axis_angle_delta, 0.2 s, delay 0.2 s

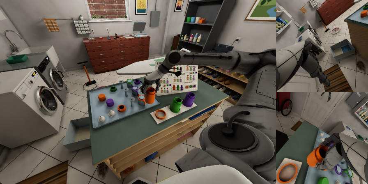R 493 -316 195, 1 0 -100, 24 97 0, 56, tips 13 15 134, 26 87 136, 7 87 135, -11 47 60. L 425 524 251, 0 0 -100, -100 0 0, 104, tips 9 10 133, 25 -112 135, 6 -113 135, -11 -113 131. Base. Head -27 40. Camera 129 -38 578, 68 -35 -65, -45 -89 0

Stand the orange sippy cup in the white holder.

right position: -7.3 -5.2 -4.3; rotation: 0.00 0.07 1.00 10.5; gripper: 4.1; thumb: 0.1 2.3 -0.3; index: -0.1 -1.2 -0.1; middle: 0.0 -1.2 -0.2; ring: 0.0 -0.1 0.0
left position: 0.0 0.0 0.0
base: 0.0 0.0 0.0
